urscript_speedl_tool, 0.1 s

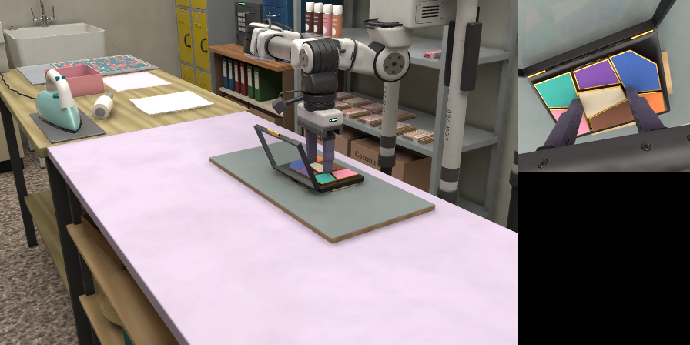R 116 426 1119, 1 100 -2, -40 2 92, 58. Camera 468, -1 37 93, 100 3 0

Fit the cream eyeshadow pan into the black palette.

speedl(in_tool([0.000, 0.000, 0.000, 0.00, 0.00, 0.00]), a=5)
rq_move(107)
